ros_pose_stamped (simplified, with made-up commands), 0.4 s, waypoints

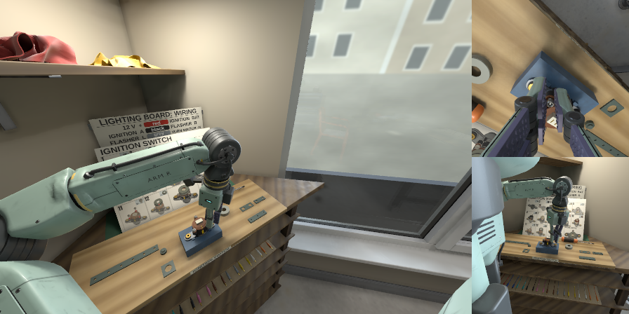R 555 -137 103, 12 12 -99, -72 69 -1, 8. Base. Camera 236 -44 484, 77 -43 -47, -48 -87 0
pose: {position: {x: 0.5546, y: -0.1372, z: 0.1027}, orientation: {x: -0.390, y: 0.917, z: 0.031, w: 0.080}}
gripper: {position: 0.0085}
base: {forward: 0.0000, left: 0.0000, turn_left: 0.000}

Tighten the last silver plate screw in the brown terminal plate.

pose: {position: {x: 0.5538, y: -0.1345, z: 0.1027}, orientation: {x: -0.264, y: 0.961, z: 0.021, w: 0.084}}
gripper: {position: 0.0126}
base: {forward: -0.0004, left: 0.0003, turn_left: 0.000}
